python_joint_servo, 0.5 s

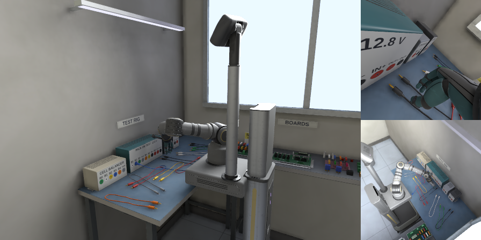R joints -57 75 -77 112 58 41 49, 478 -112 62, 10 4 -99, 9 -100 -3, 20, tips 12 23 105, 17 55 105, 3 55 105. Torso joints 577. Base. Camera -378 1134 625, 50 -84 -22, -86 -51 -2
arm.servo_j([-1.001, 1.307, -1.338, 1.952, 1.013, 0.724, 0.847])
arm.gripper.move(0.020)
arm.move_thumb(0.012, 0.023, 0.105)
arm.move_index(0.017, 0.055, 0.105)
arm.move_middle(0.003, 0.055, 0.105)
torso.move(0.577)
base.move(0.000, 0.000, 0.000)

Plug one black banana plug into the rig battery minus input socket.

arm.servo_j([-0.928, 1.382, -1.257, 1.833, 1.038, 0.694, 0.899])
arm.move_thumb(0.013, 0.023, 0.105)
arm.move_middle(0.003, 0.056, 0.105)
